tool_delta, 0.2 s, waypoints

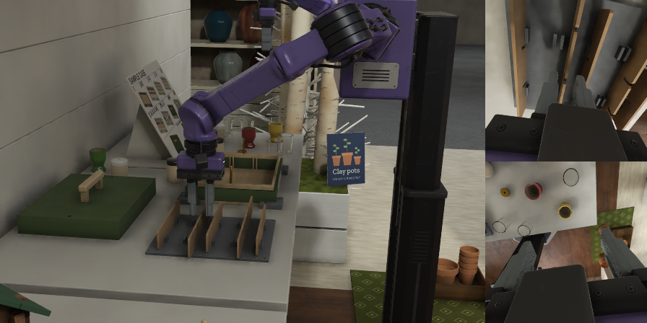R 84 212 2124, 0 100 0, 10 0 100, 94. L -81 478 1275, 0 100 0, 99 0 -12, 24. Base. Camera 533, 0 28 96, 100 -2 0

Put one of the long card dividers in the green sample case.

R500500500 L499499524501500500500 B500500500
